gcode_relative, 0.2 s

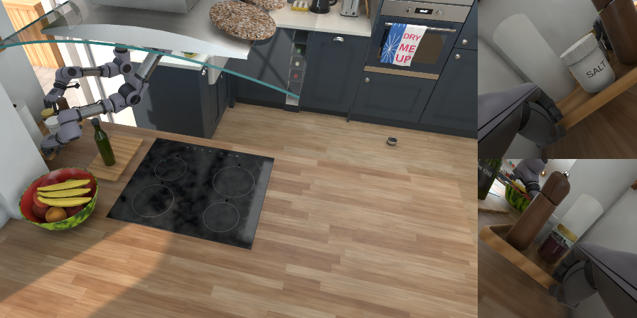R 522 -200 73, 31 16 -94, 81 48 35, 3, tips 15 36 124, 21 54 126, 5 55 125, -12 56 122, -29 50 109. L 659 65 72, 15 -23 -96, -52 81 -27, 3, tips 15 -37 124, 21 -54 125, 5 -55 126, -12 -57 122, -29 -50 109. Base. Camera 900 1522 1192, -51 -50 -70, -70 71 0

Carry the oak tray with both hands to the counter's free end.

T1 G91 G1 X1.1 Y-0.2 Z1.0 A0.0 B0.0 C0.0 S0.0
T2 G91 G1 X1.4 Y-0.1 Z0.4 A0.0 B0.0 C0.0 S0.0
